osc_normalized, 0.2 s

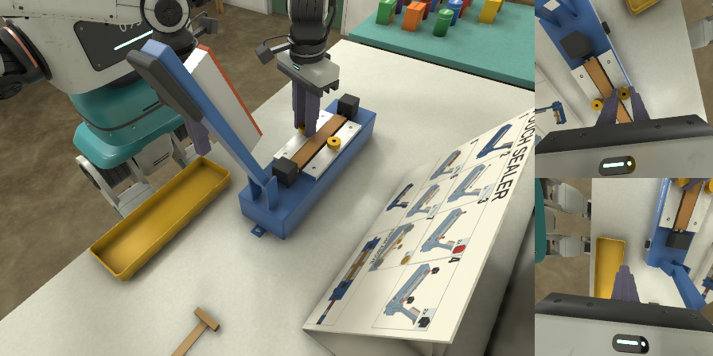R 383 -56 955, 0 0 -100, 100 7 0, 0. L 462 156 904, 0 0 -100, -97 24 0, 26. Camera 804 -300 1385, -48 46 -75, 74 67 -6

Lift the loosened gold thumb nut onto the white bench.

[0.000, 0.000, 0.000, 0.000, 0.000, 0.000, 0.99, 0.002, 0.001, 0.000, 0.002, 0.003, 0.486, 1.00]
